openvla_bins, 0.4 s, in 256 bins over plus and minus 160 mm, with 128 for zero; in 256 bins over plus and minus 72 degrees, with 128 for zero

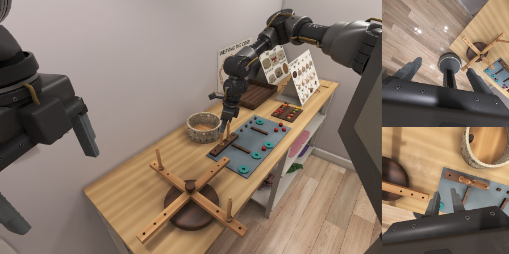R 146 2 952, -14 77 62, 25 -57 78, 27. L -168 67 266, 5 81 58, 27 -57 78, 110. Camera 1552, -5 -81 -58

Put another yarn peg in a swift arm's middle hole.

132 111 173 128 132 131 63 128 128 128 128 128 128 255
